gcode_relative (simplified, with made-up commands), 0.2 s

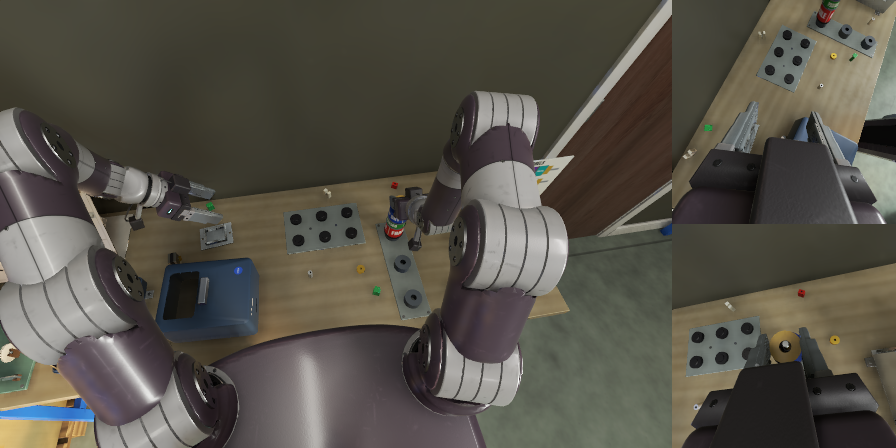R 500 -274 193, 73 0 -69, 0 -100 0, 42. L 500 207 277, 17 -62 -76, -97 -26 -1, 69. Base. Camera 12 -11 905, 52 -9 -85, -16 -99 0

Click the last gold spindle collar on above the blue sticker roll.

T1 G91 G1 X2.7 Y-0.2 Z-3.0 A0.2 B1.5 C0.0 S29.9
